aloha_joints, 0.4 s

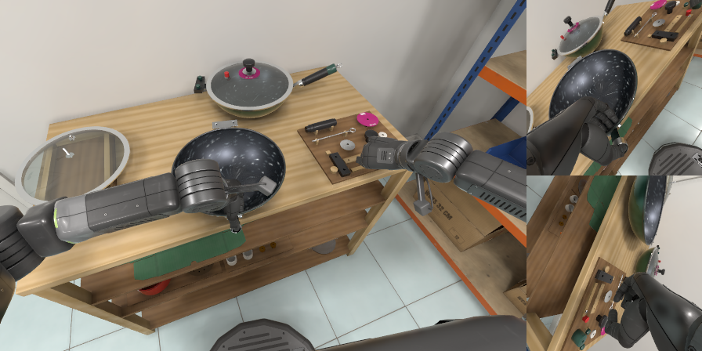R joints 14 71 -31 113 42 -42 -40, 465 -397 110, 56 -50 -66, 45 85 -27, 6, tips 17 32 106, 18 62 108, 6 44 74, -10 41 66, -22 39 60. L joints 60 25 -81 115 40 -86 78, 367 -5 91, -22 -7 -97, -96 17 21, 34, tips 15 -22 124, 21 -73 125, 4 -69 125, -12 -68 121, -28 -70 109. Torso joints 386. Base. Head -10 52. Camera 65 -15 631, 60 -11 -79, -17 -98 0
[1.039, 0.430, -1.422, 2.003, 0.696, -1.496, 1.366, 0.36, 0.015, -0.022, 0.124, 0.021, -0.073, 0.125, 0.004, -0.069, 0.125, -0.012, -0.068, 0.121, -0.028, -0.070, 0.109, 0.250, 1.247, -0.536, 1.977, 0.736, -0.736, -0.702, 0.06, 0.017, 0.032, 0.106, 0.018, 0.062, 0.108, 0.006, 0.044, 0.074, -0.010, 0.041, 0.066, -0.022, 0.039, 0.060, 0.386, 0.000, 0.000, 0.000, -0.174, 0.909]

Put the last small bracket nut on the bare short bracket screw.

[1.037, 0.431, -1.422, 1.996, 0.702, -1.493, 1.362, 0.20, 0.014, -0.029, 0.123, 0.021, -0.071, 0.124, 0.004, -0.066, 0.124, -0.012, -0.067, 0.121, -0.027, -0.070, 0.109, 0.422, 1.148, -0.538, 1.700, 1.131, -0.833, -0.785, 0.06, 0.017, 0.032, 0.106, 0.018, 0.062, 0.108, 0.006, 0.044, 0.075, -0.010, 0.041, 0.066, -0.021, 0.039, 0.060, 0.386, 0.000, 0.000, 0.000, -0.174, 0.909]
